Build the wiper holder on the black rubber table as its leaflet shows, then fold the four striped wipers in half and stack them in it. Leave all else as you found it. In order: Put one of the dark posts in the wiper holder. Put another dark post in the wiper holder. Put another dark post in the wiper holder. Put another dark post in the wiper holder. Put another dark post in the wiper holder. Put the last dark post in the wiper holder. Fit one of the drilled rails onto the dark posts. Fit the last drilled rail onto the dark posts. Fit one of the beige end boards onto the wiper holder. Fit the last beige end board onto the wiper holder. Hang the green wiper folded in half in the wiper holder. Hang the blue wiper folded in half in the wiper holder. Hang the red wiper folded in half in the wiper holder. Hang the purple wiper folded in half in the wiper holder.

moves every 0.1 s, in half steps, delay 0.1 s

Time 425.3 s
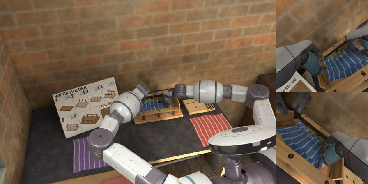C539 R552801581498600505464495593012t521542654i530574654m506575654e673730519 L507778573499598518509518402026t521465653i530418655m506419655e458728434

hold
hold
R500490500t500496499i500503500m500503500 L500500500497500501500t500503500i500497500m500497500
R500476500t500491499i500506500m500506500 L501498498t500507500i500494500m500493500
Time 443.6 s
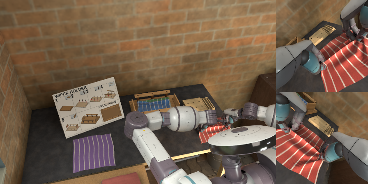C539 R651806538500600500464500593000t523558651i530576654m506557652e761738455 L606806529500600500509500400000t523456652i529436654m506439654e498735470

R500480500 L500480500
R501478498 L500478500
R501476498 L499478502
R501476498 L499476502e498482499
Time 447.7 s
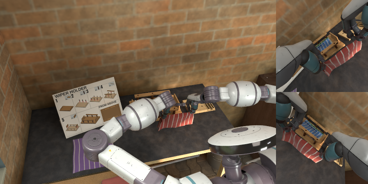C539 R584771534500600500464500593000t523559651i530577654m506556652e711718504 L539771526500600500509500400000t523456652i529436654m506440654e453722426

R434498516 L434498518e480506467
R441498516 L441498516e485504473
R448498515 L448498515500500500500
R462500511 L462498511
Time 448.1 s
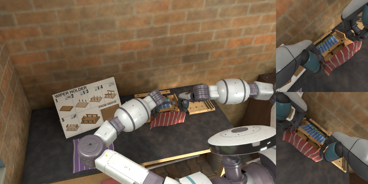C539 R571771537500600499464501593000t523559651i530577654m506556652e698716510 L526771530500600500509500400000t523456652i529436654m506440654e449723419

R474498507 L471498508
R487498506 L486500503
hold
hold
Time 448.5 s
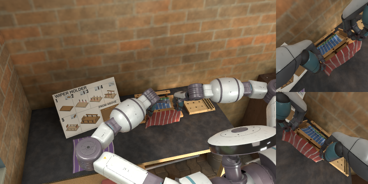C539 R565770539500600500464500593000t523559651i530577654m506556652e692716512 L519770531500600500509500400000t523456652i529436654m506440654e448724417

hold
hold
hold
hold
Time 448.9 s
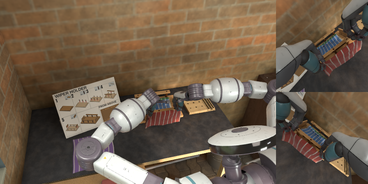C539 R565770539500600500464500593000t523559651i530577654m506556652e692716512 L520770531500600500509500400000t523456652i529436654m506440654e448724417

hold
hold
hold
hold
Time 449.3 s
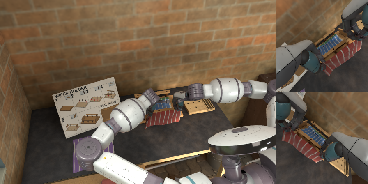C539 R565770539500600500464500593000t523559651i530577654m506556652e692716512 L520770531500600500509500400000t523456652i529436654m506440654e448724417

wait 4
R498500506 L500500506
R495500513 L497500514
R493500523 L495498524
R493500529503500499500 L493498529
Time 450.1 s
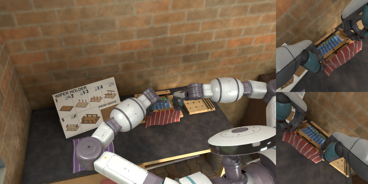C539 R564770540500600500464500593000t523559651i530577654m506556652e692716513 L519770533500600500509500400000t523456652i529436654m506440654e448724417

R490498537e490496503 L490498537503500499500
R491498541504502501500e489496502 L489500541e512496519
R490500543 L488502543504500501500
R490500543504500501500 L489498545506500502500
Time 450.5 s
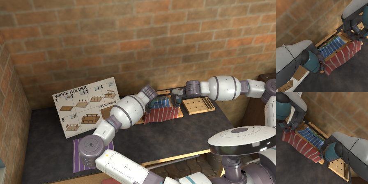C539 R563770548500600501464499593000t523559651i530577654m506556652e689716513 L517770541500600501509501400000t523456652i529436654m506440654e450724421

R490506543504500501500 L490506543
R488504544506500502500 L488504544504500500500
R488504544506500502500e492504504 L488504543506500500500
R490504543506500502500e490500503 L488504543506500500500
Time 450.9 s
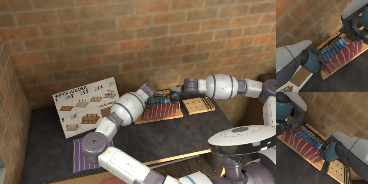C539 R560771557499600504464496593000t523559651i530577654m506556652e687718514 L515771550500600504509504400000t523456652i529436654m506440654e452725426

R491506541506500502500 L491506541506500500500
R492512540506500502500 L492512540e512506519
R490518539506500502500 L492518540506500500500e511504517
R490524537506500502500 L490524537506500500500
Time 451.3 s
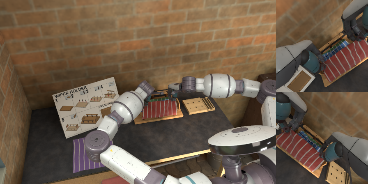C539 R558773565498600507464493593000t523559651i530577654m506556652e685718515 L513772558500600507509507401000t523456652i529436654m506440654e455727430

R492528533506500502500 L492528533508500501500
R494528534505500504500 L492528533
R494528534505500504500 L492526533506500502500
R494528534507500503500 L492528533506500500500
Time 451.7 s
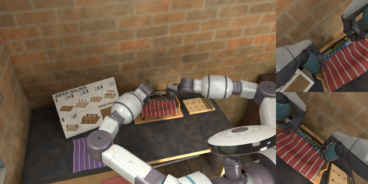C539 R557778572496599510464489593000t523559651i530577654m506556652e682722516 L511778565499599511509511401000t523456652i529436654m506440654e457729433

R493530531507500503500 L494530532508500501500
R491532529507500503500e492516504 L493532529508500501500
R493534529507500503500e492516504 L494534528508500501500
R494532528507500503500e492516504 L491534529508500501500e504518506
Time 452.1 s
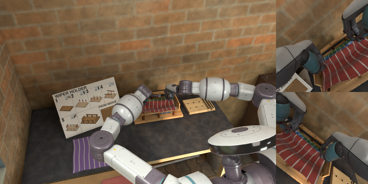C539 R555784579495599515465484592000t523559651i530577654m506556652e681726517 L510784572499599515509515402000t523456652i529436654m506440654e458734436

R494534528507500503500 L494534528508500501500
R493528529507500503500 L493530529508500501500
R494528534506500502500 L494528532506500500500
R492520538506500502500 L490522537506500500500
